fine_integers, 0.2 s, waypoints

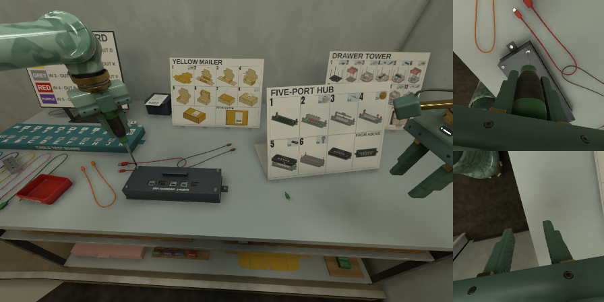R 377 -314 230, 0 0 -100, 100 -1 0, 39. L 540 317 200, 0 1 -100, 71 -71 -1, 29. Base. Camera 171 4 475, 74 4 -68, 5 -100 0
37714,-31405,22971,22285,22111,-69,3947,53966,31680,20001,-28964,-11987,-49,2868,0,0,0

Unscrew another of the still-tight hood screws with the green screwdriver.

37706,-31400,22956,22284,22112,-78,3947,54028,31679,19947,-30963,-4756,62,1896,-12,1,-1
